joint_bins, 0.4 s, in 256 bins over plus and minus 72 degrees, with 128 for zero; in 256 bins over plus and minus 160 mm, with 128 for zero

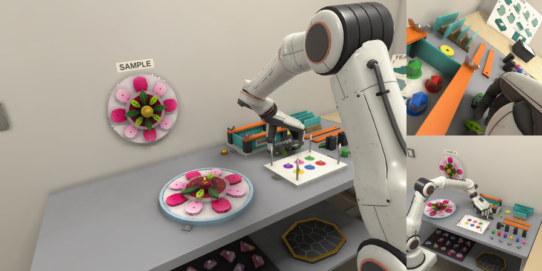R joints 12 24 93 -62 74 78, 631 -248 3, 0 0 -100, -2 -100 0, 10, tips 24 44 155, 25 90 157, 9 61 105, -14 57 94, -30 56 84. Torso joints 364. Base. Camera -64 338 426, 88 -34 -34, -39 -91 -11

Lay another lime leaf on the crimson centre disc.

128 128 128 128 128 128 5 128 133 128 129 124 128 128 128 128 128 128 128 128 128 128 128 128 128 128
